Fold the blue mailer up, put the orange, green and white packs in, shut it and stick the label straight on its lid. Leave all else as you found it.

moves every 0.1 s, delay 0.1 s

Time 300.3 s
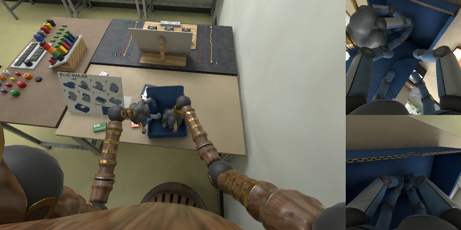C560 R493749374463593497429474565000t500492679i507503679m498511681r492501679e553666280 L474714384544575550472564428073t500547679i547500679m504455678r453500679e437674246

L503502516m498496501
hold
L500500500m498496501
L500498499m497495501
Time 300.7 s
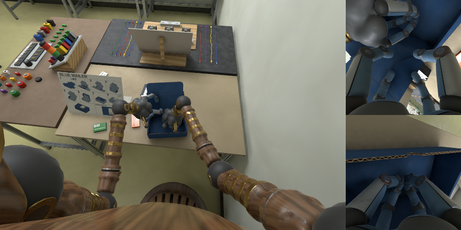C560 R493749374463593497429474565000t500492679i507503679m498511681r492501679e553666280 L474714388544575550472564428074t500547679i547500679m503454678r453500679e440674250

L500490495m496495502
L500481489
L499476484
L496476479
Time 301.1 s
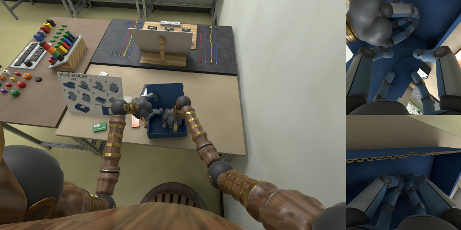C560 R493749374463593497429474565000t500492679i507503679m498511681r492501679e553666280 L474707384543575550472564428077t500547679i547500679m500451680r453500679e438674246

L490479473m499499500
L485483468m500502499
L482485466m501503499
L482486468
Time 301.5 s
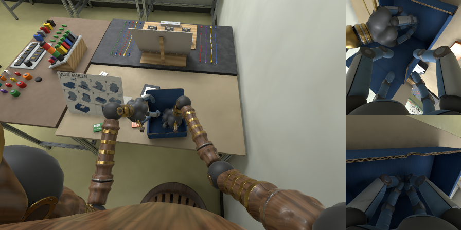C560 R493749374463593497429474565000t500492679i507503679m498511681r492501679e553666280 L470700372543575550472564428077t500547679i547500679m499451680r453500679e432671235

L489491480
L497498493
L501501499
hold
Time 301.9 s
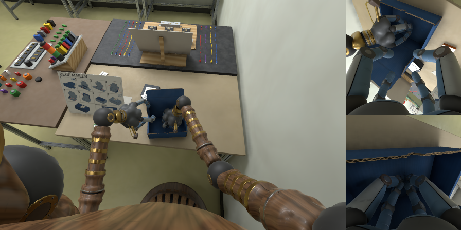C560 R493749374463593497429474565000t500492679i507503679m498511681r492501679e553666280 L466697366544575550472564428076t500547679i547500679m500452679r453500679e430670230

hold
hold
R498496496501500493500 L494500498498505506500t500506500i506500500m500494500r494500500
R499477495501500486500 L488501496496510511500t500511500i512500500m500489500r489500500
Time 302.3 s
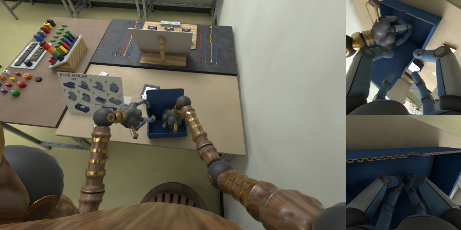C560 R493748373467594497428477565000t500492679i507502679m498511681r491500680e553666279 L465697365542577548468562429077t500548679i548500679m500452679r452500679e430670231

R499461498501501483500t500534474e487497502 L486500494494512513500t500516500i516500500m500484500r484500500
R501456497501501483500 L487500492494513514500
R505456490503500484500 L489500492494513514500
R511459482504500487500 L489501493494513514500
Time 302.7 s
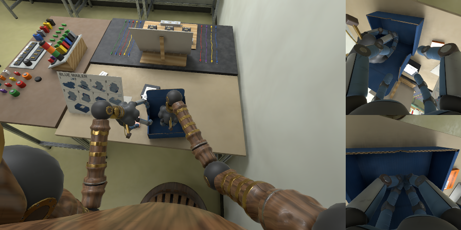C560 R495730371491600501425493565000t500491679i507502679m498511681r491500680e550665277 L459698361534588534444548432107t500564679i563500679m500437679r437500679e433672239

R517470470506500494500 L489502494494513514500
R524481461508500500500 L489503494494513513500
R532487460509500503500m502450456r548500457 L489503495494513513500
R538488465508500504500t500531476i459499463m503454460r544501461 L489503496495513513500
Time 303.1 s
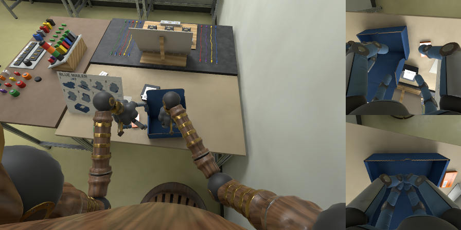C560 R503721359494599511424488564000t500491679i507502679m498511681r491500680e558672258 L454699359524595522426532441109t500564679i564500679m500436679r436500679e437674249

R544490475506500504500t500518485i473499477m503468474r530501475 L490505498496514513500
R548492483505500504500t500493495i503500494m504499491r499502492 L490506500496515512500
R550493488505500504500t500477499i526500500m504522498r476502499 L490507502496516511500
R551493489505500504500t500479501i528500502m503525500r473503501 L491508504496516510500
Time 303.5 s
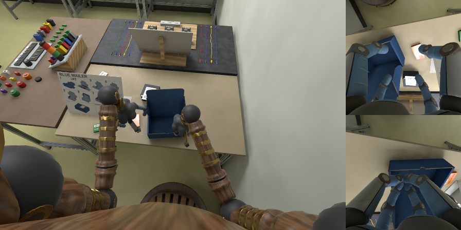C560 R522717350487597521426477563005t500488676i509501676m499512677r490500676e567675240 L449702359511599512411515458109t500564679i564500679m500436679r436500679e441674256

R551493489505500504500t500480503m502522503 L492508506497516508500
R551493489505501503500t500492501i511499502m500511502r489500502 L493510508498517507500
R551493489505501503500 L494511511499518506500
R550494489505500504500i500499500m499500500r500499500 L494512513499518504500
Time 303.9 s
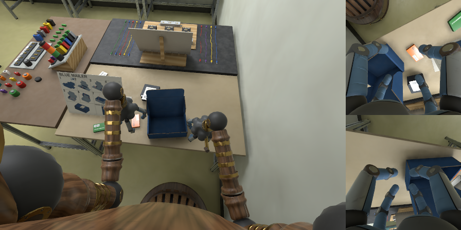C560 R544713347482594528427468561050t500466678i535501679m502535679r465502679e572674226 L444706362502600506402503482109t500564679i564500679m500436679r436500679e446674262

R549494489505500504500 L495513515499518502500
R546494490505500503500i499500500m499499500r501499500 L496513516499519501500
R529496494t500501500i499500500 L496513517500519501500
R510499497501500500500r501499500 L496513517500518501500
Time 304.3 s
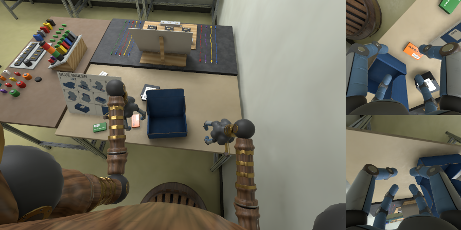C560 R564711343476591534429460558049t500466678i535501679m501535679r465501679e573673218 L442712369501600503401501511109t500564679i564500679m500436679r436500679e451674269

Ri499499500m499499500r501499500 L495514517500518502500
L496514517500518501500
L496515517500518501500e514495517
L496518516500518501500e513495517
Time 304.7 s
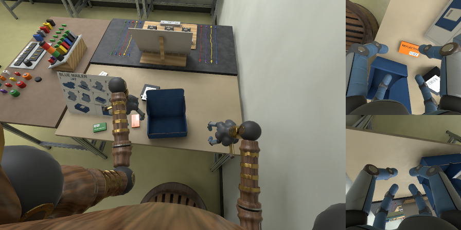C560 R565711343476591535429460558048t500466678i534500679m500534679r466500679e573673218 L440720377501600501409500542109t500564679i564500679m500436679r436500679e457672277

L498528514500516501500
L497536510500512501500
L498524505501507501500
R499499499 L499507501
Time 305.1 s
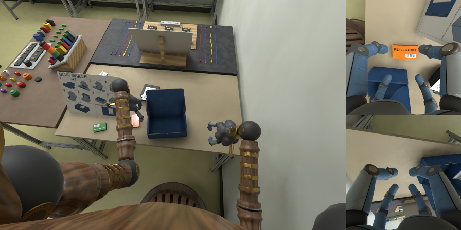C560 R565711343477591535429460558047t500467678i533500679m500534679r466500679e573673217 L439732382500600500419501559109t500564679i564500679m500436679r436500679e458671281

hold
hold
hold
hold
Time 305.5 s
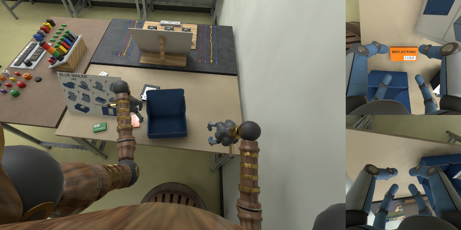C560 R564711343477591535429460558047t500467678i533500679m500534679r466500679e573673218 L438732383500600501419499559109t500564679i564500679m500436679r436500679e458671280

L502518497500500500500
L503534495
L502534495
L501526497
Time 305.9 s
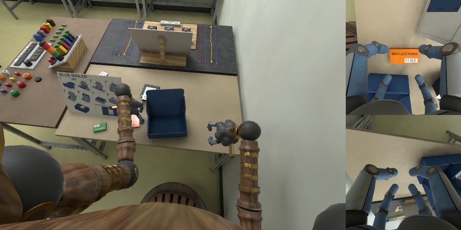C560 R564711343477591535429460558047t500467678i533500679m500534679r466500679e573673218 L439741382500600500419500559109t500564679i564500679m500436679r436500679e457672278

L500520498
L500516499500501500500
L500509499
hold
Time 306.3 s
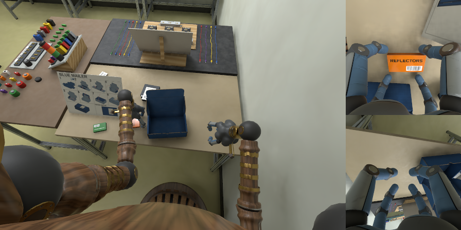C560 R565711343477591535429460558047t500467678i533500679m500534679r466500679e573673218 L440750381500600500420500559109t500564679i564500679m500436679r436500679e457672279

hold
L500500499t500495500i494500500m500506500r505500500
Lt500489500i489500500m500511500r511500500
Lt500488500i488500500m500512500r512500500
Lt500488500i488500500m500512500r512500500
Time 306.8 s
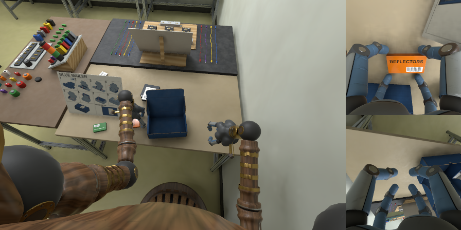C560 R564711343477591535429460558047t500467678i533500679m500534679r466500679e573673218 L440750381500600500420500559096t500557679i558500679m500442679r442500679e457672279

Lt500496500i497500500m500504500r503500500
Lt500495499i492500498m500509498r507500499
Lt500492497i486500496m500514496r513501496
Lt500488496i482500494m500518494r518501494
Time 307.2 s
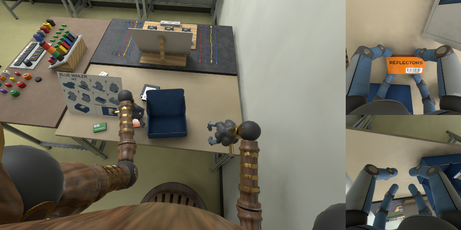C560 R564711343477591535429460558047t500467678i533500679m500534679r466500679e573673218 L440750381500600500420500559081t500550678i550500679m500449679r449499679e457672279

Lm501515495
Li488496496m503513496r513504496
Li491493497m506511497r511507497
Lm507510497r511509497
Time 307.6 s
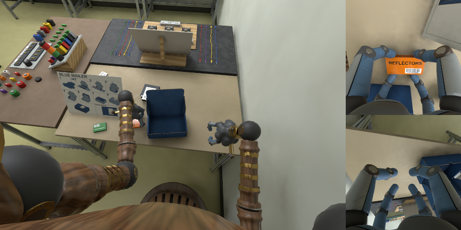C560 R564711343477591535429460558047t500467678i533500679m500534679r466500679e573673218 L440750381500600500420500559073t500547677i544504677m496455677r454496677e457672279

Li491492497r511510497
hold
Li491491497m508510497r511511496
hold
L500498499i491490497m509510497r511512496
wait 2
Li491489497m511510497r510513496
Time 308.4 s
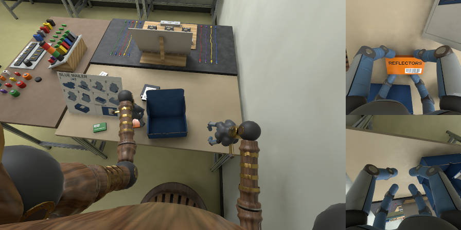C560 R564711343477591535429460558047t500467678i533500679m500534679r466500679e573673218 L440750381500600500420500559073t500547677i544503677m496454677r455497677e457672278

L500496499
L500477499
L500457499
L499448498500499500500
L498449495500497500500i491488497m512511497r511511497
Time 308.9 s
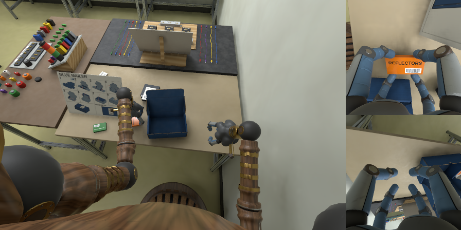C560 R565711343477591535429460558047t500467678i533500679m500534679r466500679e573673218 L440738381500600501419499559073t500547677i544503677m497454677r454498677e456672278

L495460487501491500500
L491473479501485500500
L488485474501483499500
L488494473501482499500
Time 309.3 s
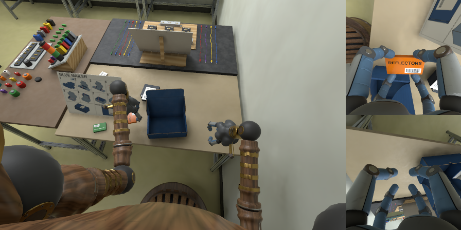C560 R564711343476591535429460558047t500467678i533500679m500534679r466500679e573673218 L437722375499600503411498546073t500547677i545502677m498454678r454498677e451674270

L490499473502482499500
L492500475502482499500
L495499476501482499500
L500499477501482498500e478499475
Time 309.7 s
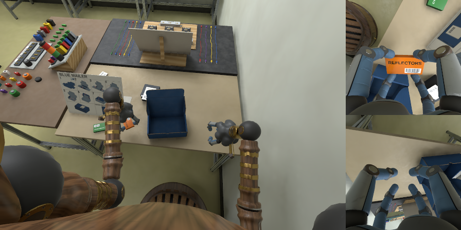C560 R565711343477591535429460558047t500467678i533500679m500534679r466500679e573673218 L433722363499600506401498516073t500547677i545502677m498454678r454498677e442674257

L506499479502482498500
L511499481502483498500
L518499482502483498500
L524499484502483497500
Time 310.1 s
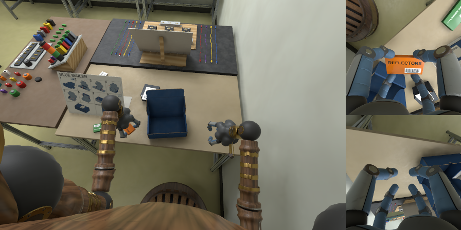C560 R565711343477591535429460558047t500467678i533500679m500534679r466500679e573673218 L437722356499600509400500492073t500547677i545502677m498454678r454498677e434673247

L529499487502483497500
L532499488502482497500
L535498490501482497500
L537499493501483496500
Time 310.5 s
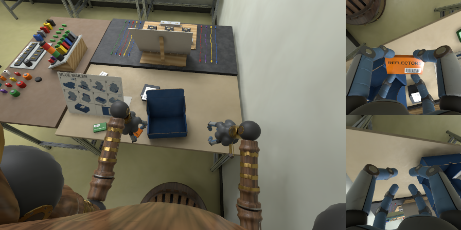C560 R565711343477591535429460558047t500467678i533500679m500534679r466500679e573673218 L452721350500599512408504462074t500547677i545502677m498454678r453497678e432673242

L542499497500483496500
L546499500499483496500
L549500505498483497500
L550501508498484497500
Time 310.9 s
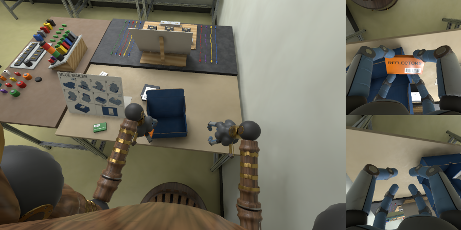C560 R565711343477591535429460558047t500467678i533500679m500534679r466500679e573673218 L472722351501599512422508439074t500547677i545502677m498454678r453497678e438674247

L549501513497486497500
L545501519496488498500
L534502532495492500500
L523505541494496501500
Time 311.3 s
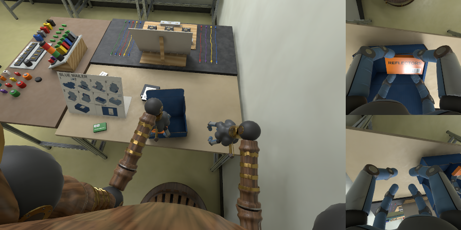C560 R564711343477591535429460558047t500467678i533500679m500534679r466500679e573673218 L489723358502600507434506426074t500547677i545502677m498454678r453497678e451674262

L514516537495499501500
L507528525496500501500
L502537511
L499539502
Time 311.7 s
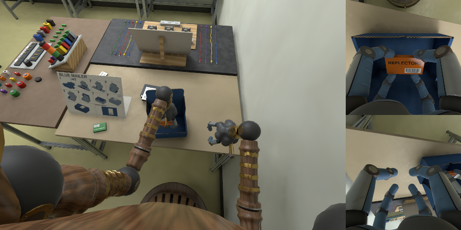C560 R564711343477591535429460558047t500467678i533500679m500534679r466500679e573673217 L494732372500600498435499424074t500547677i545502677m498454678r453497678e460672275

L498535497
L499527497
L499521498
L499516499
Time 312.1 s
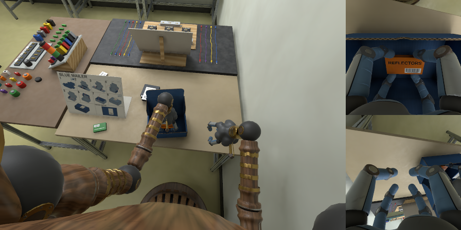C560 R564711343477591535429460558047t500467678i533500679m500534679r466500679e573673218 L495747372500600499435499424074t500547677i545502677m498454678r453497678e460672275

L499508499
hold
hold
hold
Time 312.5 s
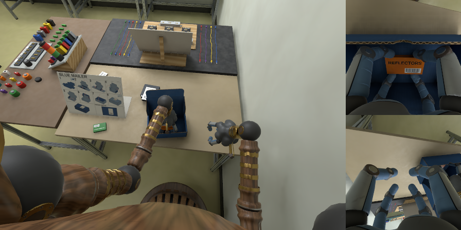C560 R564711343476591535429460558047t500467678i533500679m500534679r466500679e573673218 L494749372500600499435500424074t500547677i545502677m498454678r453497678e460672274

L500500499t499494498i492496498m504509497r510504497
Lt500498499i497497499m503503499r503503499
Lt500501500i501500500m500499500r499500500
Lt500501500i502499500m501498500r499501500
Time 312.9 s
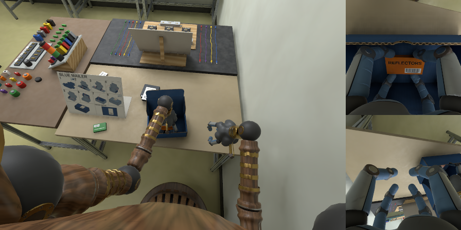C560 R564711343477591535429460558047t500467678i533500679m500534679r466500679e573673218 L494750372500600500435500424076t500548677i546504677m497453678r452496678e460672274

Lt500502500i502499500m501498500r499501500
Lt500502500i503498500m501498500r498502500
Lt500506500i507498500m502493500r494502500
Lt500514501i515497501m503485501r486503501
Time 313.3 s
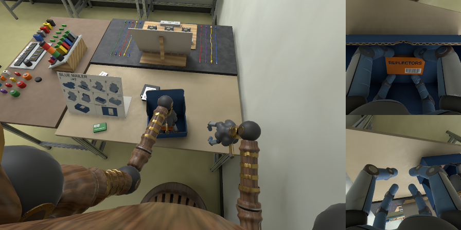C560 R564711343477591535429460558047t500467678i533500679m500534679r466500679e573673218 L494750372500600500435500424082t500551678i550503677m497450678r449497678e460672274

Lm502487501r486503501
Lt500507501i509498501m501492501r490502501
Lr494502500
hold
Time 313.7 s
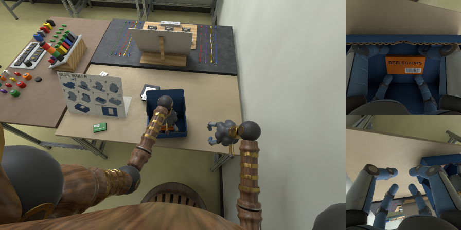C560 R564711343477591535429460558047t500467678i533500679m500534679r466500679e573673218 L494749372500600500435500424104t500562679i562500678m499439679r437500679e460672274

Lm501498500
Lr501500500
Lr502500500
hold
Lr502499500
L500496499r502499500
L500478499
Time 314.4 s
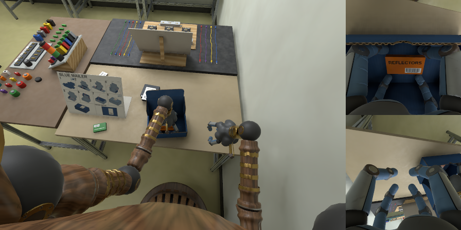C560 R564711343477591535429460558047t500467678i533500679m500534679r466500679e573673218 L494749372500600500435500424105t500562679i562500678m500438679r437500679e460672274

L499458498
L498449495m500501500
L497451489501500500500t500502500i502500500m500498500r498500500
L492464474504500499500
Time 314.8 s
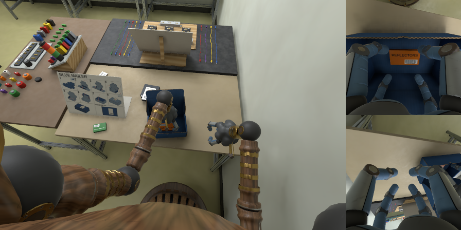C560 R564711343476591535429460558047t500467678i533500679m500534679r466500679e573673218 L494732371500600501435501424105t500562679i562500678m500437679r438500679e458673272

L485478459505500498500
L474486457505500498500
R499499499 L464491465505499499500
L455496477503498500500e468499467
